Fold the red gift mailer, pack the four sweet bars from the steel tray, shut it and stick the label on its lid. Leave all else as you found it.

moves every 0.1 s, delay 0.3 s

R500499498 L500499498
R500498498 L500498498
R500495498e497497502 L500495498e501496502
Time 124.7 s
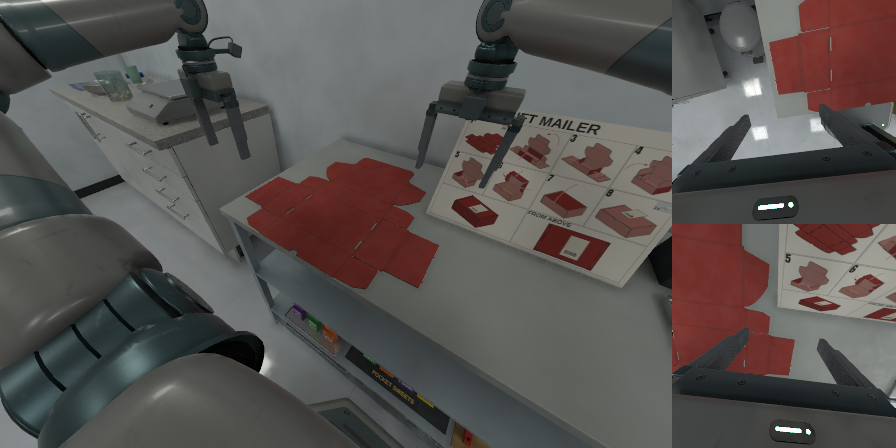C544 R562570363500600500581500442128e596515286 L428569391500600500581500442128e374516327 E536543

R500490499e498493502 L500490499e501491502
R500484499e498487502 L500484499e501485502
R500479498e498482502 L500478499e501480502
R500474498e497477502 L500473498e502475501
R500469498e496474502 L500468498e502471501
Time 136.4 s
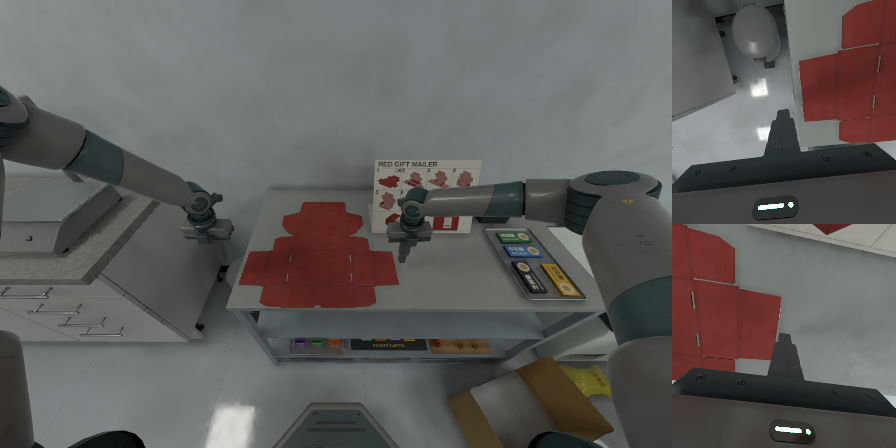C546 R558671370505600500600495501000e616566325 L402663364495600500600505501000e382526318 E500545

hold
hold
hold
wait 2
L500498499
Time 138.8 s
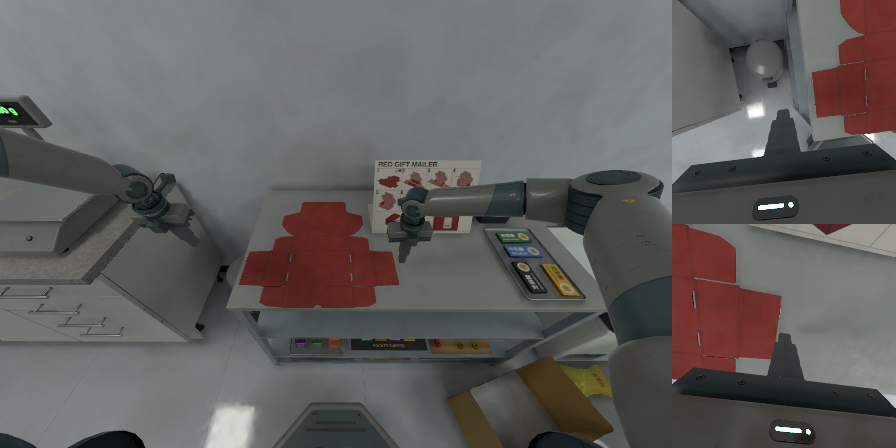C546 R558670370505600500600495501000e616566325 L386641365505598520600495500000e364513296 E500545

L496469493513503492500e472505453
L501470493514504492500e473509453
L506470493514505491500e473515453
L511470493515505490500e473521452
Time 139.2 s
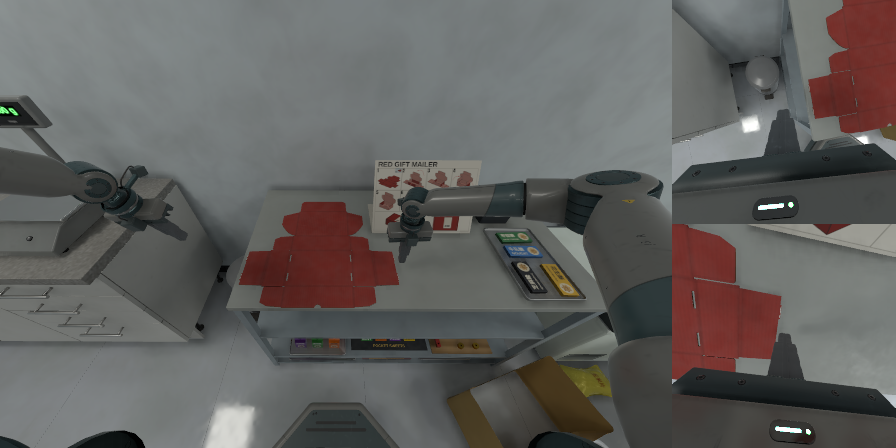C546 R558670370506600500600494501000e616566325 L382631363513594532599488496000e354512281 E500545

L513471493515505490500e474525453
L509477491513503490500
L496489485507498491500
L483503479499492492500e482535465
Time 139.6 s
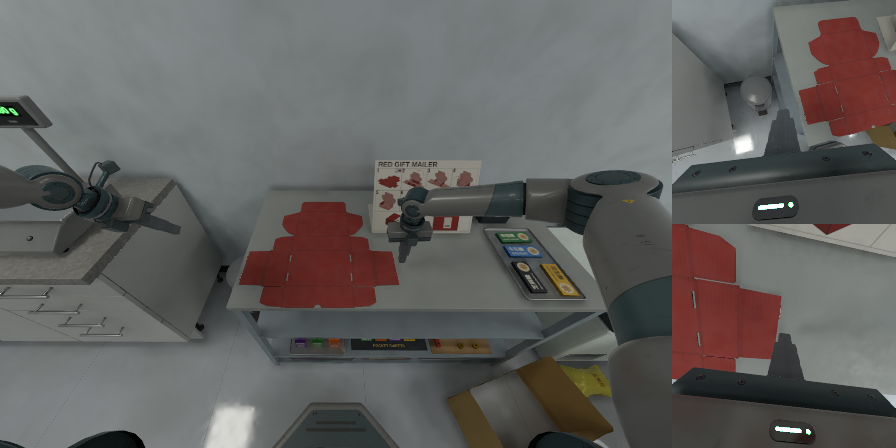C546 R558670370505600500600495501000e616566325 L383622361523586545597480488000e346515265 E500545

L474515474493489493500e484537468
L470525473490488494500e486541473
L469532474490489495500e487547476
L472539476490490496500e489552481
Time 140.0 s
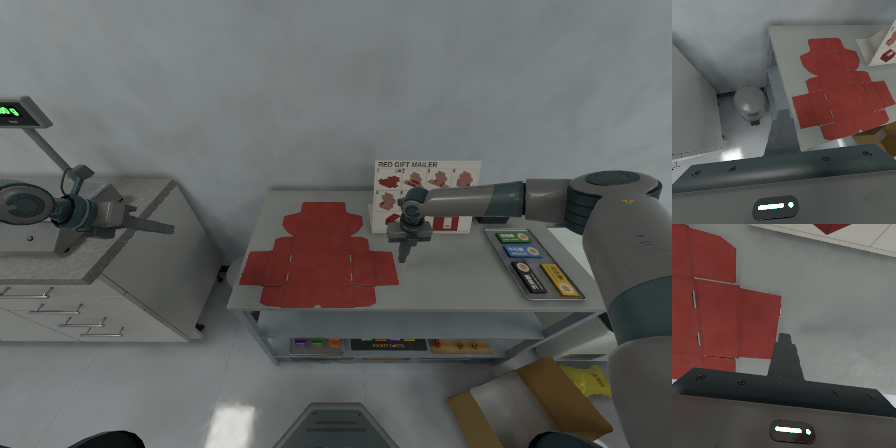C546 R558671371506600500600494501000e616566325 L382619357530580551595471490000e339525251 E500545

L479543478490491497500e491557486
L486546481489493497500e493561491
L495547484489494498500
L502548488489496498500
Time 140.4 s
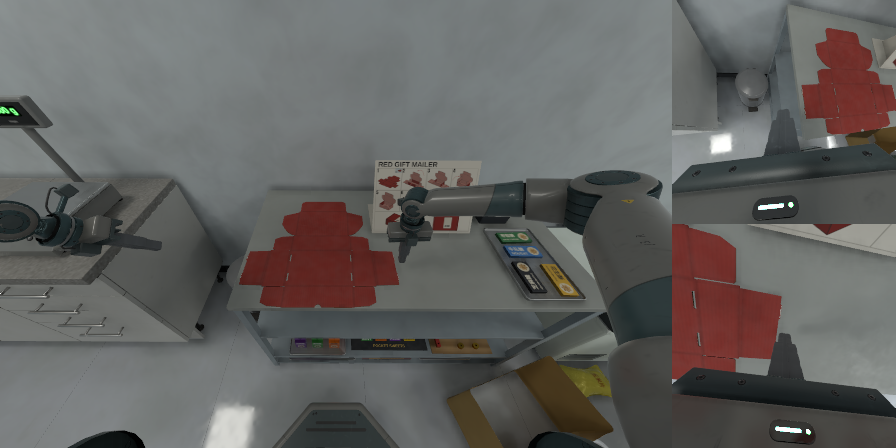C546 R558670371506600500600494501000e616566325 L372629350529584546594465504000e335538242 E500545

L509548491488498499500e502562511
L515546495489499499500
L521543498489500500500e508557523
L527542502489501500500e511555529
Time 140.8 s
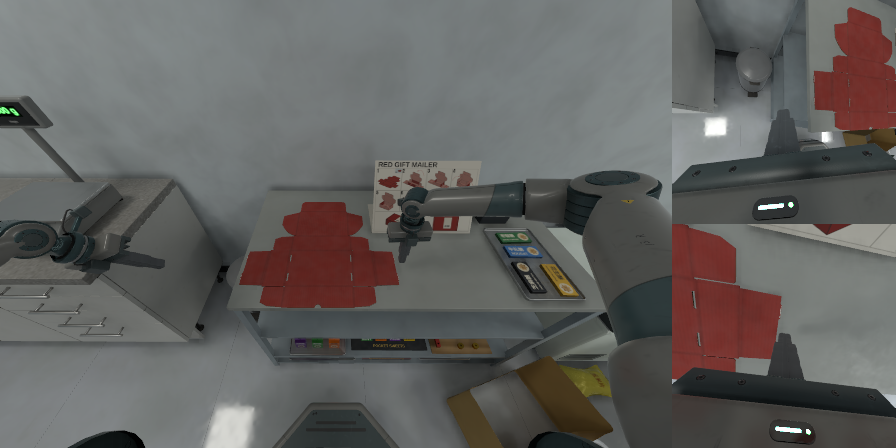C546 R558671371506600500600494501000e616566325 L370644345529588538592464514000e333555240 E500545

L529537505489503501500e513549534
L531532508490504502500e515543537
L532528510490505503500e517538540
L532523512491505505500e519534542
